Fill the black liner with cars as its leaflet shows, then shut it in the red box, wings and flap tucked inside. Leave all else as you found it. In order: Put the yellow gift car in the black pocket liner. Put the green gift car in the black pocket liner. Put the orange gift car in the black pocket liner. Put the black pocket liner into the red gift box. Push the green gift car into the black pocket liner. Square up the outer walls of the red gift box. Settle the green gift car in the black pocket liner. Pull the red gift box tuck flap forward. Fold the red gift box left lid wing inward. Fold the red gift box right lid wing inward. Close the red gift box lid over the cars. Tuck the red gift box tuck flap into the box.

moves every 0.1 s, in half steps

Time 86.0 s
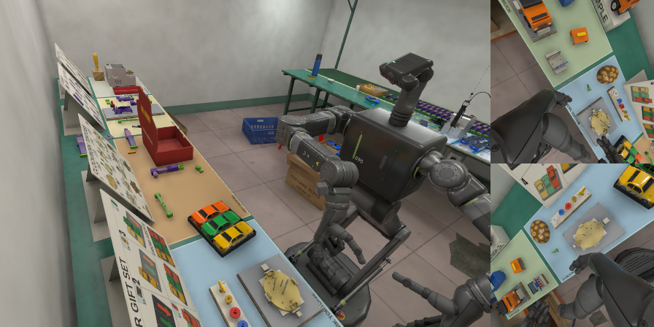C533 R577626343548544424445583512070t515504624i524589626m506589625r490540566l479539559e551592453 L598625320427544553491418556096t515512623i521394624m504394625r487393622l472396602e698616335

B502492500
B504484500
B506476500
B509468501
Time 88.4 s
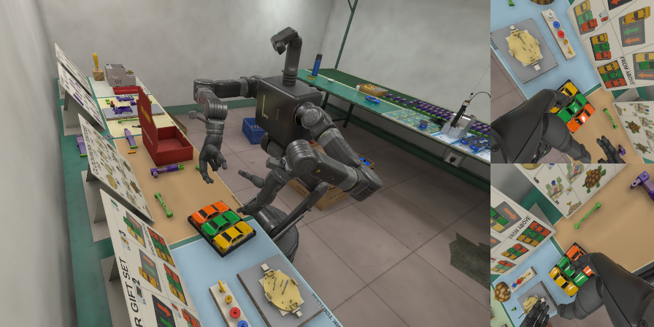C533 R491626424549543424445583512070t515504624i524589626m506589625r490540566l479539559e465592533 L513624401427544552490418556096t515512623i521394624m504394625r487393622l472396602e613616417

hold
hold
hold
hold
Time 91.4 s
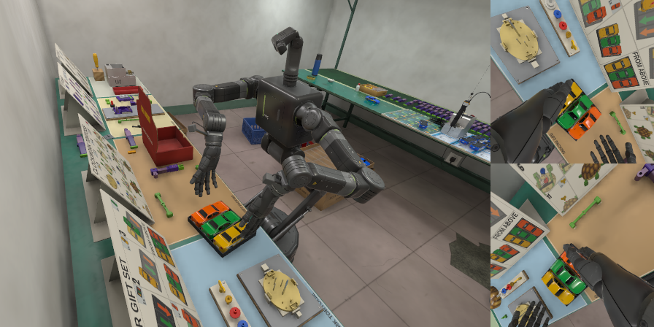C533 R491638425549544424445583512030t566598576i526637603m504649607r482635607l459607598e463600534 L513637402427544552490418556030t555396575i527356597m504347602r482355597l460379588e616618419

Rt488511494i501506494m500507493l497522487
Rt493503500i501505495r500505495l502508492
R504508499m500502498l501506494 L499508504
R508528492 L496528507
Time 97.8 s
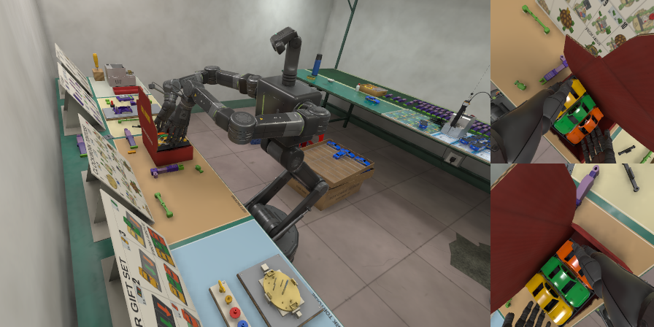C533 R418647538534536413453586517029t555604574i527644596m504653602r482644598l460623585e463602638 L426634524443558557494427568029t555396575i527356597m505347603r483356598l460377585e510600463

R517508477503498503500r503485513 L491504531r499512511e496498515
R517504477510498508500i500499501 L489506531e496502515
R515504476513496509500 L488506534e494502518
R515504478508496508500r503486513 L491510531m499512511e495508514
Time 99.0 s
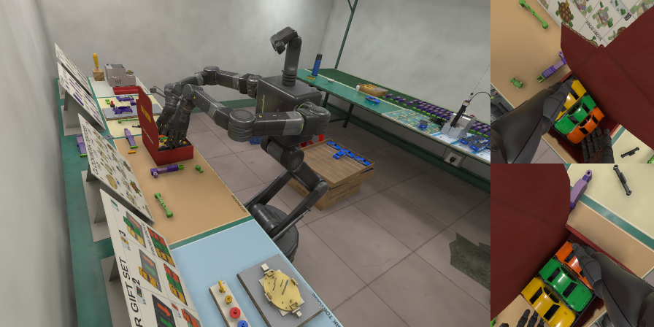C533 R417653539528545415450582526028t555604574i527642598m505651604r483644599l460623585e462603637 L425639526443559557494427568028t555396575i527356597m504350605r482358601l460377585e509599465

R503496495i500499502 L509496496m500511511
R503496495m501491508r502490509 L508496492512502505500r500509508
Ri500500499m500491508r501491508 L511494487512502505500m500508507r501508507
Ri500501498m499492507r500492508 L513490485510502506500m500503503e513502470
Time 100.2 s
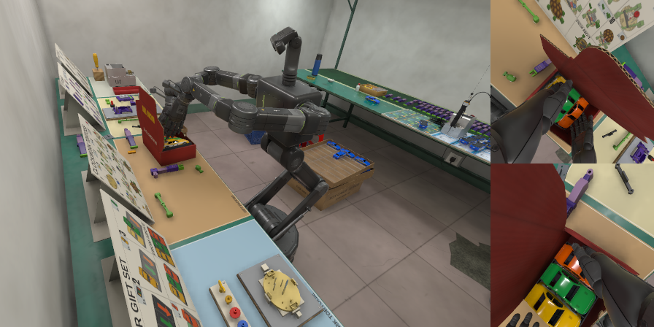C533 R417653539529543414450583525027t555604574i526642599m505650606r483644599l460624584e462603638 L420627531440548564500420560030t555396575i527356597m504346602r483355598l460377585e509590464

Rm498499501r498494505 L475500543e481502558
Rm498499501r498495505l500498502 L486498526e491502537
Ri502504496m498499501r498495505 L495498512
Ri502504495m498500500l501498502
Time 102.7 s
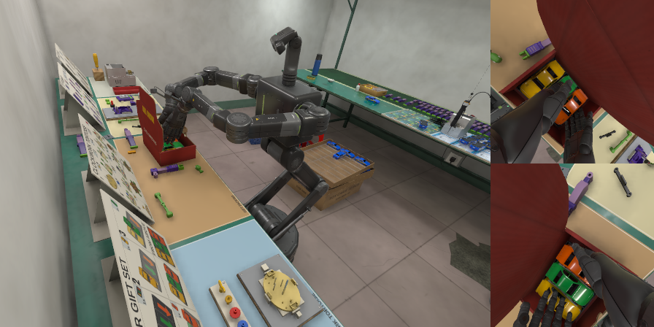C533 R417654538528548417447580528028t555604574i526641600m504654602r482646597l461622585e461603637 L418639539434542562498417555029t555396575i527356597m504347603r483355598l460377585e507607473

R504502499505502503500m500505491l500501500 L510518489508500506500e513550485
R502500501503502503500i501502497m500503493r500496505l499500500 L512518489508500506500m500499499e513546485
R502498500502500501500i501502497m500503493l499499501 L512516489508500506500e515542484
R507498502505494503500i501502497l499497503 L510510489508500506500e513534487
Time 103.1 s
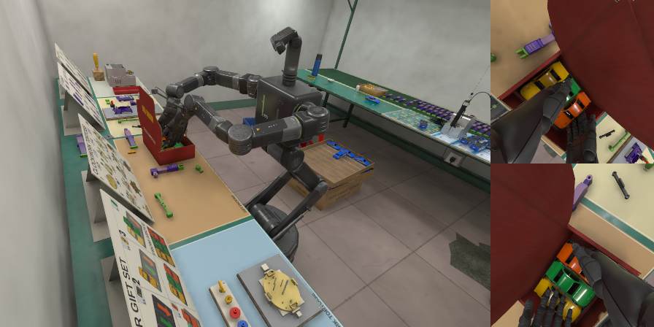C533 R417655538526551418445578531029t555604574i526642599m504654599r482648593l461625582e461603636 L419643537432536564502414550030t555396575i527356597m504347602r483355598l460377585e510617468

R511498502510486506500i501502497m501503495l499496505 L508504492505500505500e510526491
R513490503512484505500i500502497r499494507l499496505 L507502494505500503500
R513478503512484505500i500502497m501502497r499494507 L505500495505500503500
R509456502507490502500i500501497r499494507 L505498495m498498497
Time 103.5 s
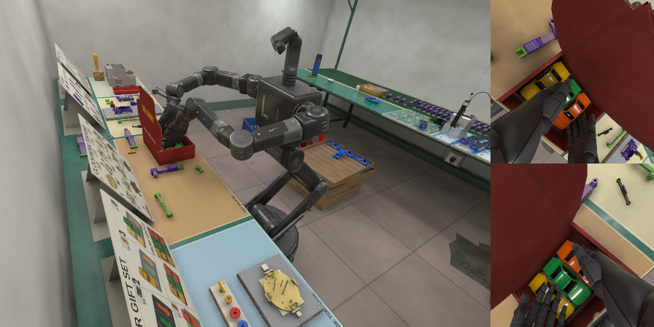C533 R420654538533557425440574530030t555604574i527644596m503655598r482647595l460622586e460603635 L420643536431532565504412547029t555396575i527356597m506349604r483356598l460377585e512620466

R502438501500496500500i500500498m502502498r500493508 Lm497497497r500499499
R494422510493498496500i500500498e507480511 Lm497497497
R486414520487500491500i500501497r501492509l500499501e510478514 Lr499498497
R474426535485500489500i500501496m503500500 L500514498m495494494r498497496
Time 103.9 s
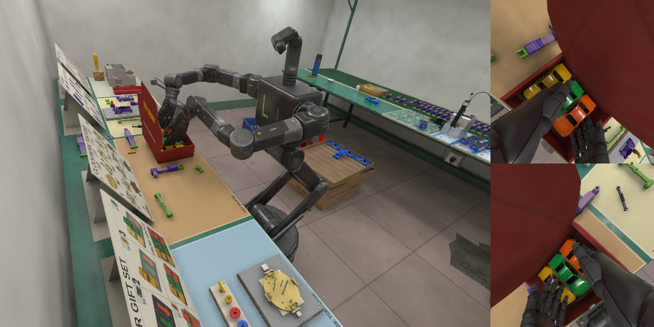C533 R420642540537552423442578525034t555604574i527646594m503660593r481651589l460623585e461599636 L420641536431531565505412548026t555396575i527356597m508354609r484361603l460377585e511619467

R463446550484500492500i500501497m504497504 Lm494492492r498495495
R463482550490502494500m504497504r502487515l500500501 Lm493490490r497492492
R481528531497500495500i499498503m500496506r501499501l500501499 L501502498m496494493r499495494
R496540509i499498504r500504496l500501498 L500498502m498495494
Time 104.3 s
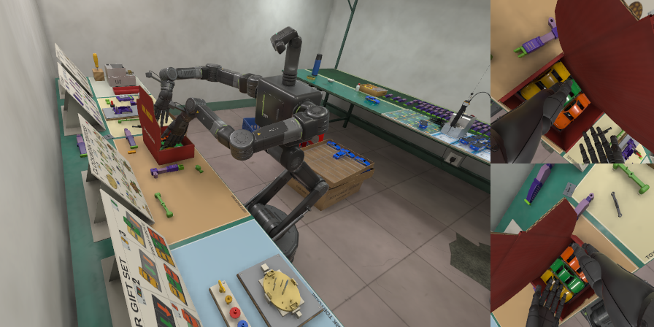C533 R413637548540543419447583518033t555604574i527646592m507657597r484636607l460622586e463599639 L420643536431531565505412547029t555396575i527356597m503348604r482356598l460377585e512620466

R504542499i500498504m497497504r499509491 L498500507m499496495
R505534497i500498502m498495506r497514487l501499501 L493502512
R504524499m498494508r495515484l500502497 L489502515m500497496
R504522499i500499501m498494507r494516484l499503496 L489502513m499498496r501501502e491488514
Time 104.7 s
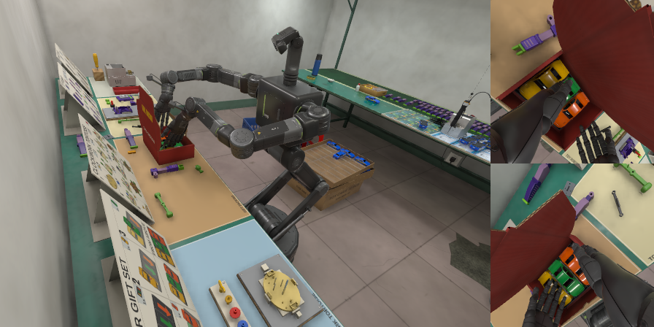C533 R413641548539545419445582519032t555604574i527644596m506658596r486633610l461620588e463600639 L419643538431531565505412547031t555396575i527356597m504344599r482353594l460377585e511620469

Rm497494508r493518480 L489502513m498498497r501502503e492488510
Ri500500501m497493509l499503496 Lm498500498
Ri500499502m497492509r492517479l499503496 Lm500502503r500500499
Rm497489513r492518478l499502496 L498498500m501501502r499500500
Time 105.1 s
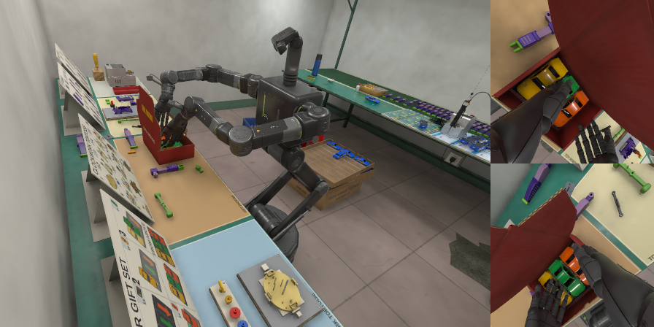C533 R413641547538546420445581520033t555604574i527645596m505659594r486634608l460622587e463600639 L418643539431531565504412547032t555396575i527356597m503343597r483354596l460377585e510618471

Ri500499501r492518478l499502496 Lm501503505r499502501
Ri500498501m497489513r491518478l499502496 Lm501503503r500502502
Ri500499501r491519477l500501495 Lm501503504
Rm497488514r491520476l500499498 L498500500m501502502
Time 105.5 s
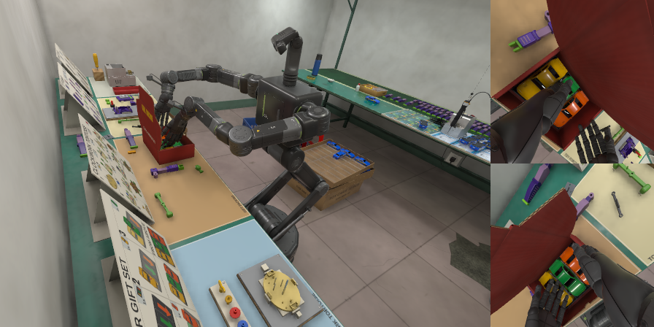C533 R413641547538546420445581520033t555604574i527644596m504659594r485634607l460623585e463600639 L418643539431531565505412547030t555396575i527356597m504345601r482355597l460377585e510618471

Ri500498502m498486515r491520475l500502495 L494500501
Rm498485516r490521473l499504493 Lr500501501
Ri499498503m498484518r490522472l500502498 Lr500499500
Ri499498503m498483519r490522471l500501499
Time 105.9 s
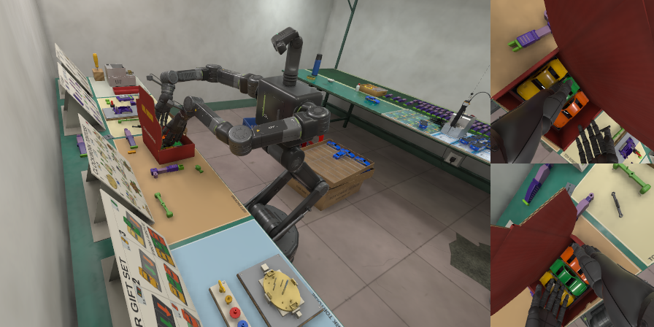C533 R413641547538546419445581520033t555604574i527645595m504660593r484635606l460625579e463600639 L417643540431531565504412547029t555396575i527356597m504348604r482355597l460377585e510618472

Ri500497504m498481520r490522470l500498504
Ri500498502m498480522r490521470l500498505 Lm500499498r500501501
Ri500498502m499479523r490522468 Lm500499497
Ri500498503m499478523l500497505 Lm500498496
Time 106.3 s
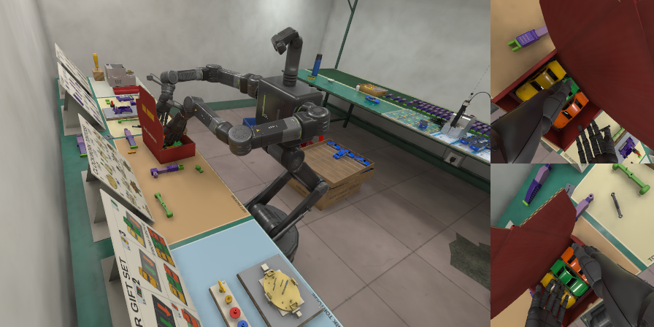C533 R413641548537546419444581520033t555604574i527645595m504660593r483636606l460626581e463600639 L417643540431531565504412547029t555396575i527356597m504349605r482355598l460377585e509618472

Ri500496504m499477524r490523465 Lm501498495
Ri500497503m499476525r491522468l501495506 Lm501496493
Ri500498502m499475526l501494507 Lm500496494
Ri500496504m499474526 Lm500499499
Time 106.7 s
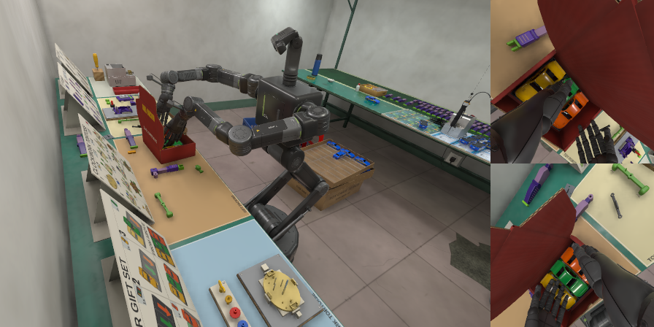C533 R413641548537547420444580521033t555604574i527644596m504660594r483637606l460626581e463600639 L417643540431531565505412547030t555396575i527356597m505345599r482355598l460377585e510618471

R507520502i500496504m499471527r490523465 L500500500m499502503
R506520507i500496504m499469528l501494507 L500500502
R505520511i500496505m499468528l501494507 L499498506500498500500m500501502
R504520516i500496505l501493507 L500498508
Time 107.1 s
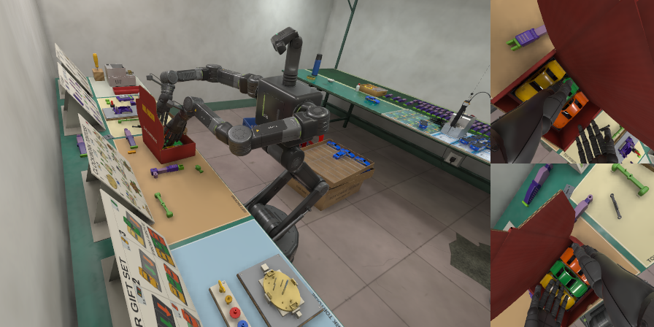C533 R412641548537546420444580520031t555604574i527643597m504658596r483634608l460624583e464600640 L417643540430531565505412547030t555396575i527356597m504347602r482355598l460377585e509618472

R503520520r490525464l501493507 L500498510
R503520520i499498502m499469526l500494507 L500498508
R502520518m499469525 L499498506r500499499e500508510
Ri499500500m499469525l500494506 L501498504m500501501r500500499
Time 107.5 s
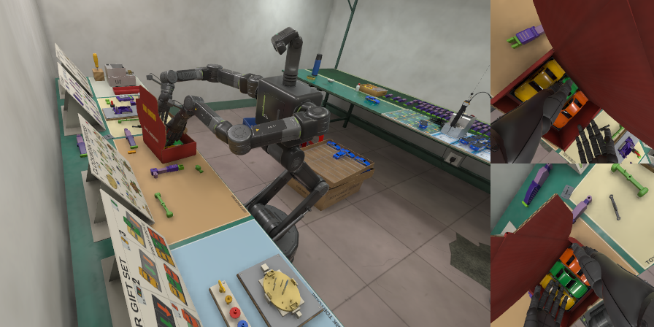C533 R412641550538545419444581519029t555604574i526640600m505655599r484631611l461623586e464600640 L417643542430531564504412547030t555396575i527356597m504346601r482355597l460377585e509618474

Ri500502498l500495505 Lr500501500
Ri500503497
Rl499495505
R506512507498498492500i500502498r489529460
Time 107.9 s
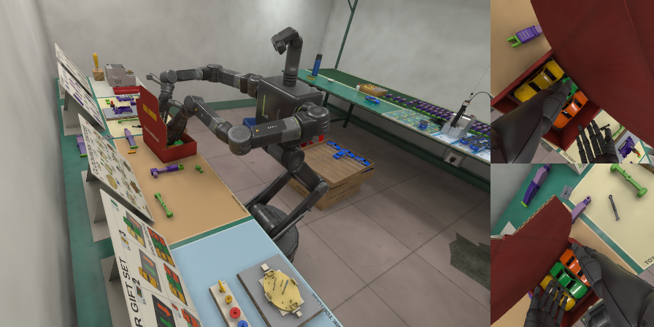C533 R412641551538545419444581519030t555604574i526643598m505655600r484630611l461622586e464600640 L417643542430531565504412547030t555396575i527356597m504346601r482356597l460377585e509619474

R505500505r489529461 Lm500501502
R505484503499498494500r489529460l499496505
R506468499499496494500r491529461 L502498500m500501501
R504458499497496497500l500498502
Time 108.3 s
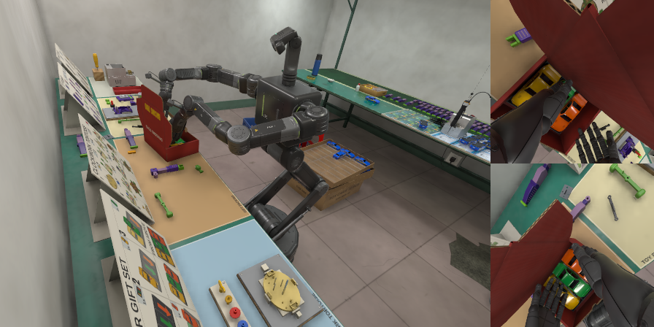C533 R411638552540544420446582519032t555604574i526644597m501658596r478637605l460619590e464600640 L416643543430531565504412547029t555396575i527356597m504348604r482356597l460377585e509619474

R502458501498494499500m503469527r494522467l500504495 Lm500501500
R496472515m503467529r495521466l500504495 Lm500499498r500501501
R491490531m504467529r496521466 Lm499497496r500500501
R492514533m505469528r498522466l500503496 Lt500499499m499496494r500498499
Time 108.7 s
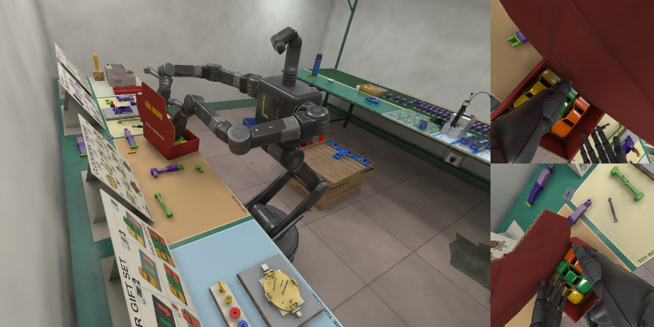C533 R411633554543542420447584515032t555604574i526644597m501659595r477638605l460620589e464599640 L417643543430531565504412547027t554396575i527356597m505352609r483360602l460377585e509619474

R497534521r499522466 Lm499495493r500496496
R503542505 Lt503500499m500495492r499493493
R507538496m504469527r499522466 Lm500495492r499493492
R512528491r500522467 Lt503501499m500496493r499495494
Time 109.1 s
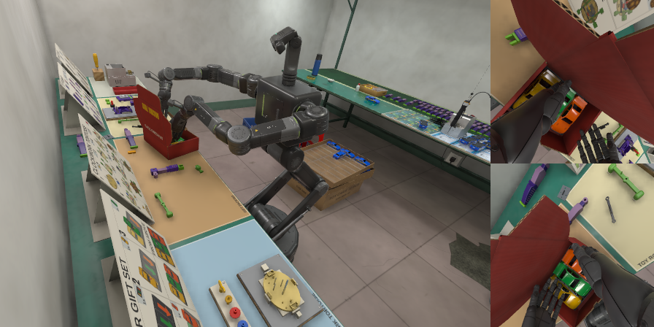C533 R410639556542542419447584515032t555604574i526644597m504659595r480638605l461620588e465600641 L416643543430530565505411546027t553395574i527356597m504349605r483358601l460377585e509619474

R517530486m502469527r500522466 Lt503501499m500496494
R518526481500498498500 L503504495t504501499m500499500r499494493
R520522479497500497500i500501499 L505504495500502498500t503501500
R520520479494500493500i500501499r496521466e503498503 L506504492r498494492
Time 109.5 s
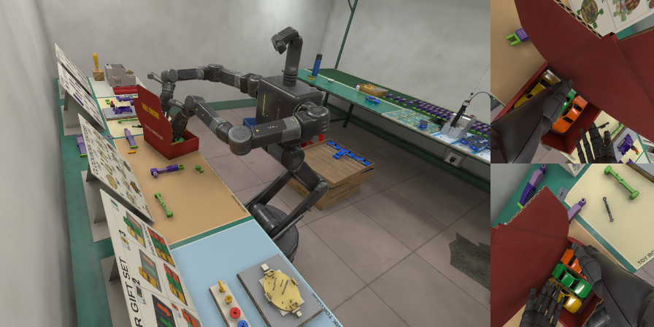C533 R412641554537547420444580521033t555604574i527644596m509660592r485641602l461620588e466600642 L417643543430530565506411546030t556396574i527356597m505346600r484358601l460377585e510620473

R521518478494498491500m497468529r496520466 L508504492500502498500t502501500r497493491
R522516480493498489500i499499501r495519466 L508504492m499501502
R522516482493498489500m496467531r494518467 L509504494500502498500r497493490
R519516487i498499501 Lt502501501
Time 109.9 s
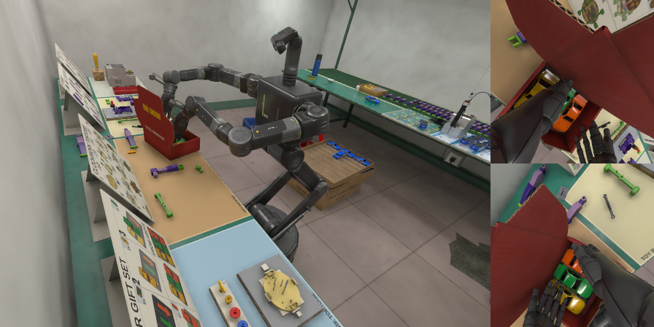C533 R414641552534547419444580523035t555604574i528646594m511662590r485645598l461621588e466599643 L419643543431530566506411546030t556396574i527356597m505346602r483356600l460377585e510620472

Rm495467532r493516470 Lt501501501m499501501r497494490
R515516492i498498502m493467532 Lt502501501m498500500r497494490
Ri497497503m492467532r493516469 Lm500500499r497494490
Ri497496504 Lr497495490
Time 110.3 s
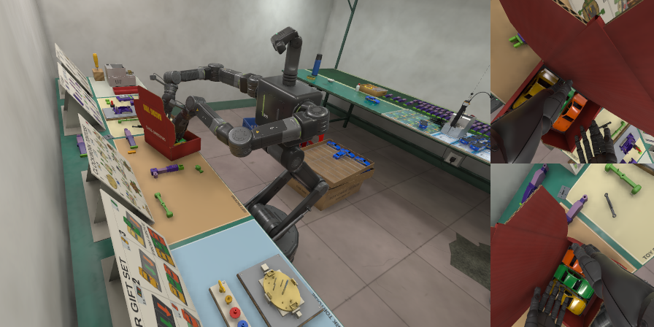C533 R414641551534547418444580522035t555604574i528645594m510662590r483645598l461621588e466599643 L419643542431530566505411546030t555396575i527356597m504347602r482355598l460377585e510620472

Rm492467532r495516471 Lr498495490
Ri498496504m492467532r495515472 Lr498494489
R511516493500498484500m491467531 Lr498495491
R507512488505498480500i498496504 Lt503501499r498495492
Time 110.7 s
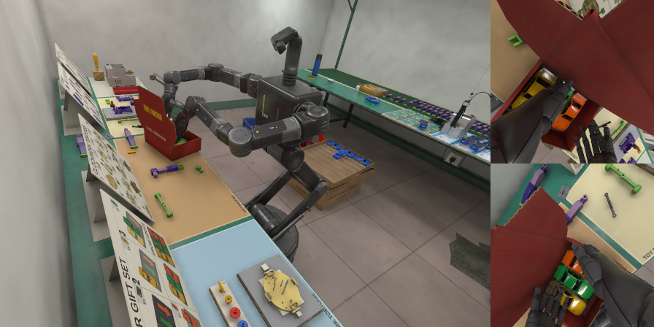C533 R414641551534547419444580523034t555604574i527644595m509661591r482642600l461621588e466599642 L419643543431530566506411546030t556396575i527356597m504347602r482355594l460377585e510620472

R503510487510496475500i497494506m490467530r496517473
R503510487512496474500m489467530r497517473 Lt502500499r499495494
R505510486512496474500
R505508486512496474500m488468529r499518469 Lr499496496
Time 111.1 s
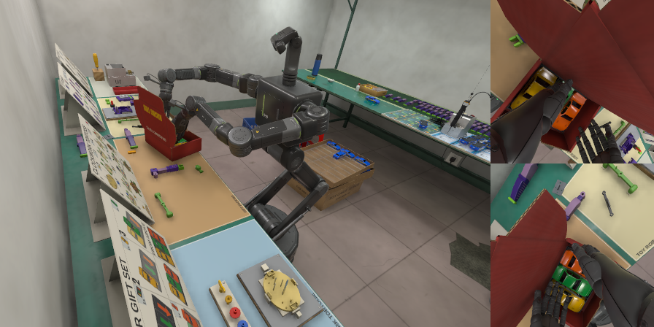C533 R413641549539551423452582530032t555604574i526643596m508659594r477642600l461621588e461599636 L419643543431530566505411546029t556396574i527356597m504347602r482354593l460377585e510620472

R503508487512498474500i498496505m488468528r502518470l500499501
R503508487514498474500m487468528r505518469l500502497 Lt502501501
R503508487514496474500r506519468 Lm500500501r500497498
R503508487515496476500i499496505m486468528r507519468 Lt503502501
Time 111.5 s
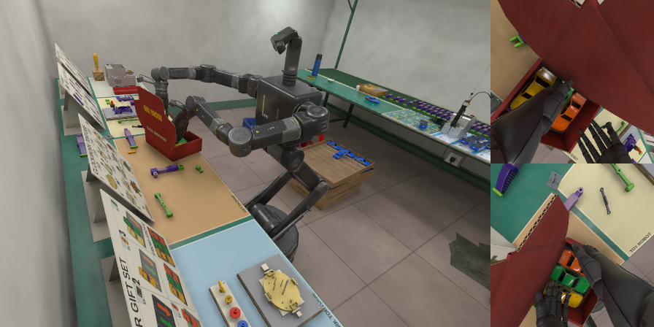C533 R411640547544554428460583538032t555604574i526643597m508659594r475643599l461620589e455598628 L419643542431531566505411546030t556396574i527356597m504346601r481353592l460377585e510620472

R505508488511498479500m486468528r508518469 Lt501501501r500498498
Ri499496506m485468527r509518470 Lt502501500r499498497
Ri499497504r510518470 Lr499498498
Ri500498503m485468527 L503502497500502502500
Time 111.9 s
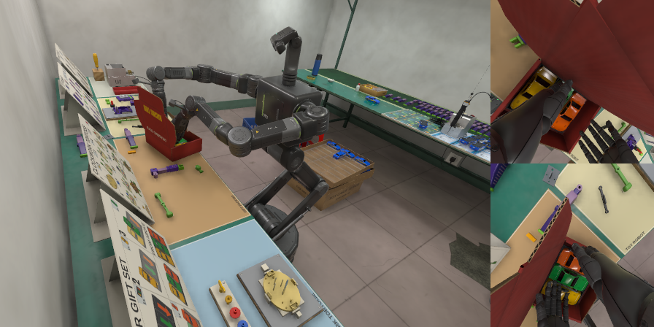C533 R410640546547555432465583543032t555604574i526642599m507659594r476643598l461621588e453598624 L419643542431531566505412547030t555396575i527356597m504346602r483352593l460377585e510620472

Rm484468527r511518470 Lr498499499
Ri500499501r512518471l499502497 Lr499501501
Ri500499501m483468527r512518470 Lr499501502
R510506498i500499500r513518470 L500500498
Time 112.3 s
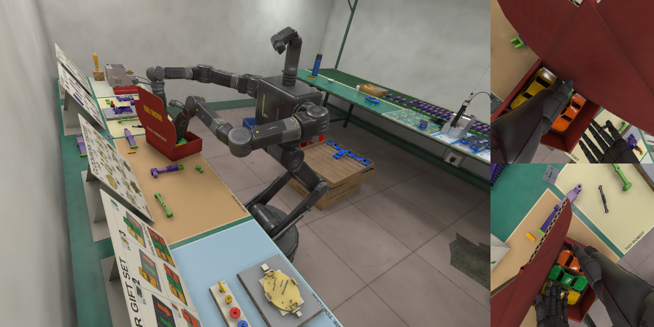C533 R410640546548555432466583544031t555604574i526642599m507659595r477643599l461620588e453598623 L419643542432531566505412547030t556396575i527356597m504346602r482353594l460377585e510620472

R508502498m482468527r511518470 L500496500r499502503
R504496501497500497500i500500499m481467527r512518470 L502492501r499500500
R502488501r513518469 L502488501m500500499
R501482504500500498500i500501498 L505486503r500499499
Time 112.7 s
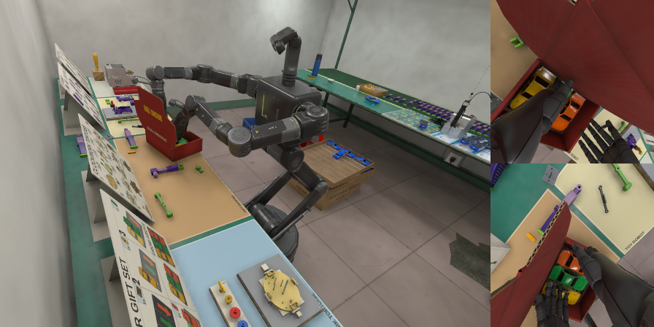C533 R410639546548554431466584543030t555604574i526640601m505659595r477643599l461620588e453598624 L419642542432531566505412546030t555396574i527356597m504346602r481353596l460377585e510620472

R499478504502500500500i501503496m482467526r514518469 L507484504500500500500t502500500m500501500r501500500
R497476505i501504495r515518468 L508478506m500500501e497500511
R497472505500498502500r516518467 L510472508e497504513
R499474504m485468525r516519466 L510474508t502501499e499502513
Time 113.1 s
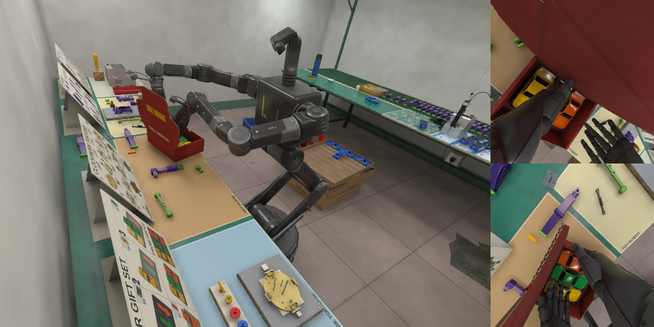C533 R409635547548554431466584543020t555604574i526641601m491637615r489658577l461620588e453597623 L420638544432531566505412547030t556396574i527356597m504346602r482353596l460377585e510619473

R499476502m503499502r502498503 L510474508t500500499e498500511
R500484502m510518489r493489522 L507482504t499500500r500501500
Rm511519488r493488523 Lm500500499
Rm508512491r493491515 Lr500501501
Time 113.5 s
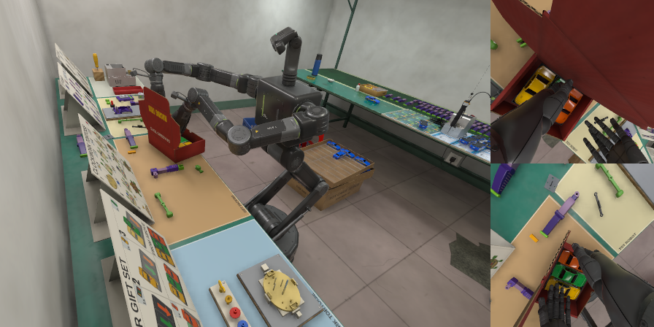C533 R409632548548555431466584543022t555604574i527641600m496641613r488653586l461620588e453595623 L421635545432531566505412547030t556397574i527356597m504346602r482354596l460377585e509619474

Rm507509491r496494508 Lm500500499
hold
Rr499498502
L504498499
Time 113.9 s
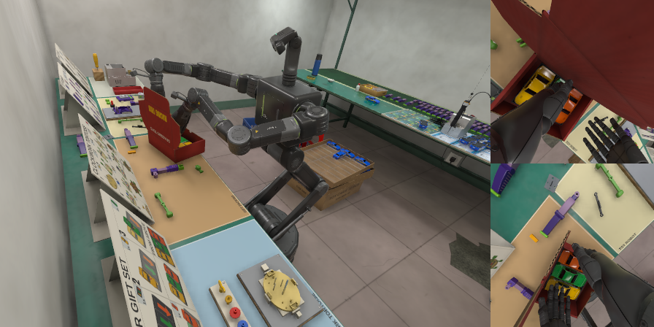C533 R409632548548555431466584543028t555604574i527641600m504653602r483645597l460621588e453595623 L421635545432531566505412546030t556397574i527356597m504347601r482355597l460377585e509619474

R503498497 L506498499
R505498495 L508498498
hold
hold
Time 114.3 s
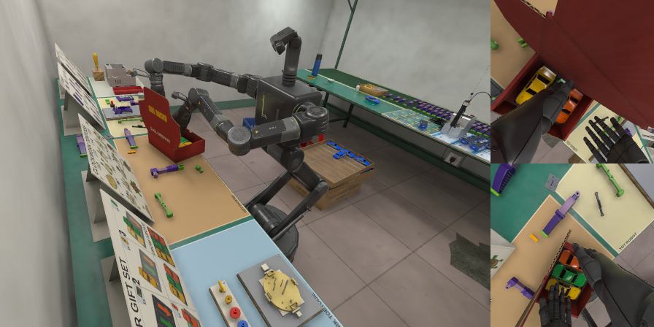C533 R409632547548555431466584543028t555604574i527641600m504653602r483645597l460621588e452596623 L422635545432531566505412546030t556397574i527356597m504347601r482355597l460377585e509620473

hold
R506494509493496506500 L511492503498500499500
R511492520486492510500 L522484505495502497500e498500509
R515490529481488513500 L531478507493502496500e498500511
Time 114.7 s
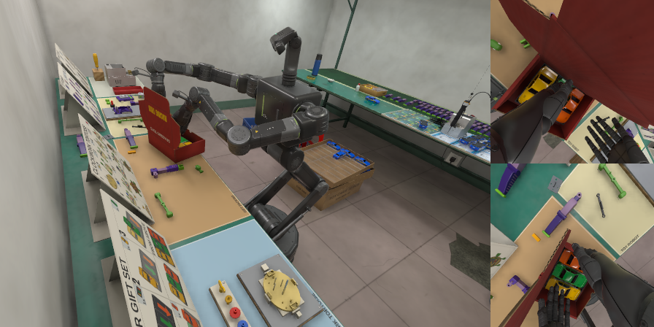C533 R410631549548553430462584538028t555604574i527641600m504653602r483645597l460621588e454596626 L424634545432533566504412548030t556397574i527356597m504347601r482355597l460377585e509619474

R518490533477486516500 L534478506490502494500e498498511
R517492535476486518500 L536478506490502494500e497494511
R514494534476486518500 L538480503490502494500e496496509
R511498528481490513500 L541486492493502496500e502508500
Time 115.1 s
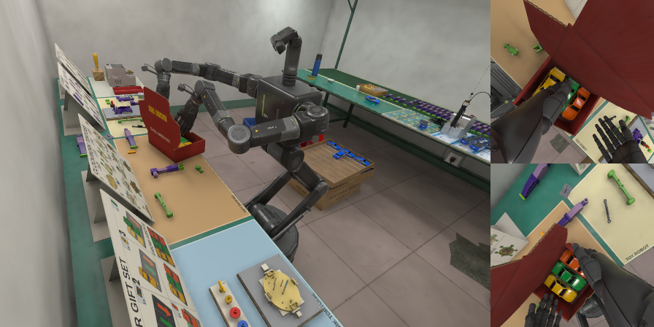C533 R412630555549547427450584521028t555604574i527641600m504653602r483645597l460621588e462598638 L430630546435540564501415553030t556397574i527356597m504347601r482355597l460377585e509619475

R503502522488494509500 L546496477495502497500e509524487
R497504515 L550506461e519538477
R494506510498498500500 L551510455e525544469
R494506508 L548510460e524538472
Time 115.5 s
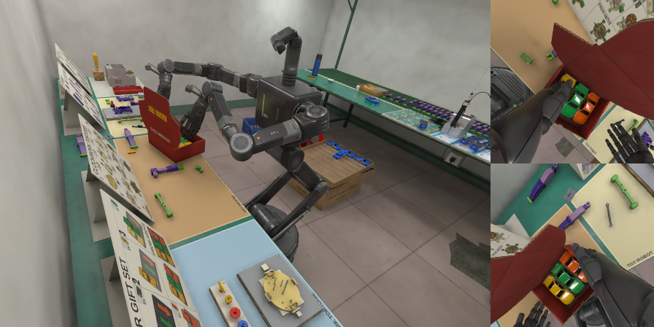C533 R412631560550544425445582512028t555604574i527641600m504653602r483645597l460621588e465598641 L441630539436543564500417556030t556397574i527356597m504347601r482355597l460377585e513626470

R496506507 L538510468e520528479
R497502505 L522504482e510514489
L511500493e503504497
Le499500502
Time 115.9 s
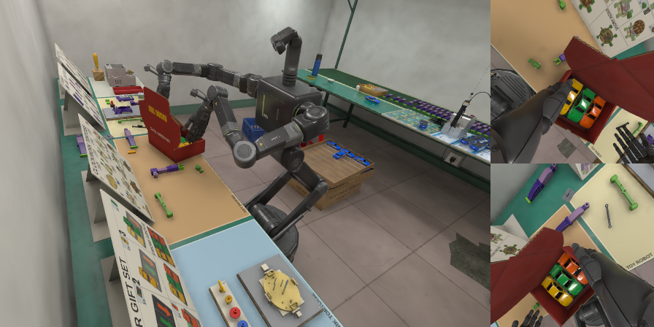C533 R411632561550544425445583511028t555604574i527641600m504653602r483645597l460621588e465598641 L446632535436543564500417556030t556397574i527356597m504347601r482355597l460377585e516630466

hold
hold
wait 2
R514504490 L513504495500500498500e505512505
R525514484 L523514492498498499500e512526505
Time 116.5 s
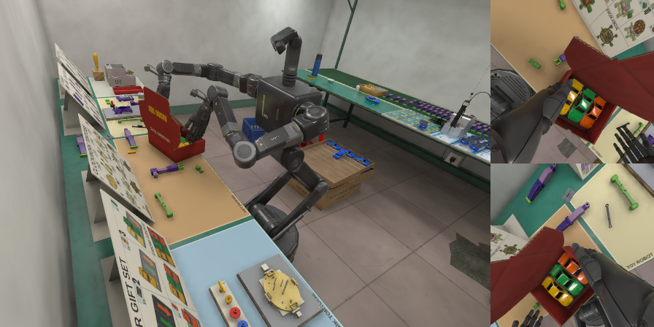C533 R412633560550544425445583511028t555604574i527641600m504653602r483645597l460621588e465598641 L447632535436543564500417556030t556397574i527356597m504347601r482355597l460377585e516631466

R525526484500498500500 L523526492e515530503
R519536487 L514536497
R512542491 L504544501
R507542494 L499544504
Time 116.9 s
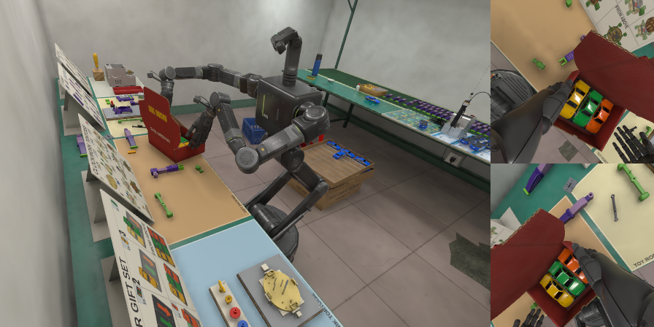C533 R415640557551544426445583511028t555604574i527641600m504653602r483645597l460621588e466600642 L450640534436544563499418557030t556397574i527356597m504347601r482355597l460377585e520638466

R511532493 L495532505
R514518490 L494518508e497500505
R516504488 L492506510e492492508
R517500486 L491500513e491490513
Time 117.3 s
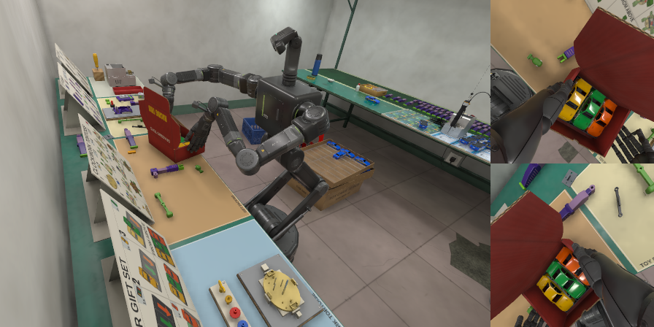C533 R417645556551544426445583511028t555604574i527641600m504653602r483645597l460621588e466601642 L448645536436544563499418557030t556397574i527356597m504347601r482355597l460377585e521639467

R516498488 L490498511e491492513
R514500488l500502497 L490500509e492492510
R509500487498502500500i500502497 L490498502e494492501
R505498486498504499500 L488498495m501501502e496488491
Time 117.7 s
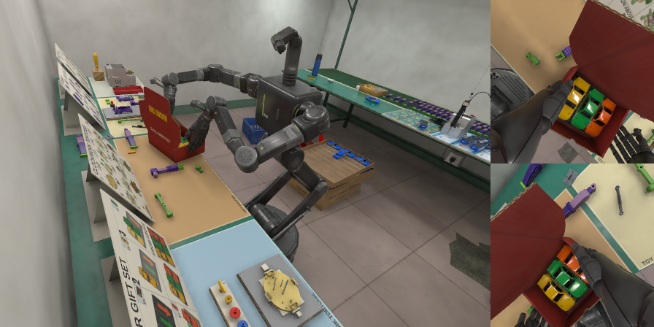C533 R419645554549545426443582512029t555604574i527643598m504653602r483645597l461623585e466600643 L446646537436545562498418558033t556397574i526353592m504345599r482355597l460377585e519637468

R503498485498506499500i500501497 L484498485i502504505e496488484
R500498484498506499500i500501497l499500498 L481498482503504503500i502505506e498486482
R500498484497508497500i500501497l499500498 L479498480i502506507m501503504e500484482
R500498484497508497500i501501496m500499501r500499501l499500498 L479498480503506503500i501506508e500482482
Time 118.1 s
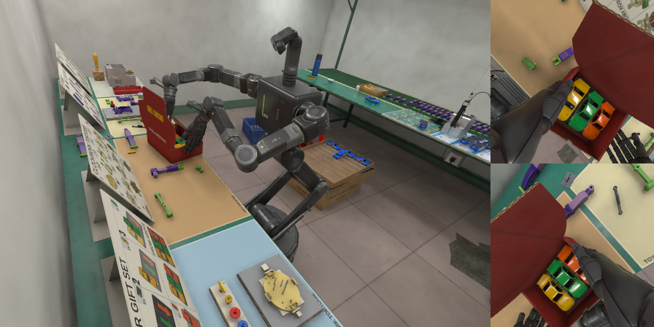C533 R418645552545545423444582515029t555604574i526643597m504653601r482645597l460623585e466601642 L442646533436546562498418558032t556397574i527354593m504345600r482355597l460377585e518634465

R500500484498508499500 L481498482i501507508e500482482
R500498484498506499500i501499498l500499499 L481498482m500504504e498482482
R500498484496506499500i500498500r500499502l500499498 L479496482504504501500i501505505e498482484
R498498482495508497500i500500499l500499500 L479496480i501506506e499482486
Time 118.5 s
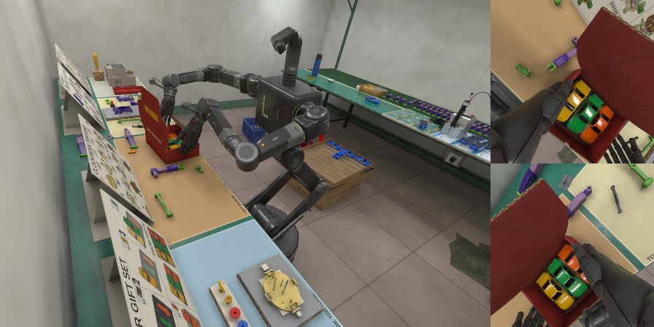C533 R416646550541545421445581518030t555604574i527644593m504655600r482646595l460623583e465601642 L438646529437546563498418558030t556397574i527356596m504347602r482355597l460377585e518629461

R500498482497508497500i500499500r500497504 L479496482503504503500i501506506e499482486
R500498482498508499500i500500501r500498503 L479496482e497484488
R500498482496506499500m501498504 L479496482503506503500e498488492
R500498484496506499500i500499502l501500502 L482496484i501506506
